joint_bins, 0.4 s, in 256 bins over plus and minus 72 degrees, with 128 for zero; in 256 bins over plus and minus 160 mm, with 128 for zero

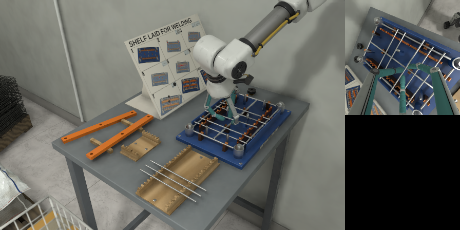R joints 42 98 -73 122 69 -85 -17, 254 -622 63, -28 -32 -91, 60 67 -42, 18, tips 0 -2 197, 18 11 200, -19 12 200. Torso joints 432. Base. Camera 468 234 640, -3 -84 -55, -100 5 -3

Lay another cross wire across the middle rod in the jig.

124 130 123 133 116 136 135 4 128 128 128 128 128 128 128 128 128 128 128 128 128
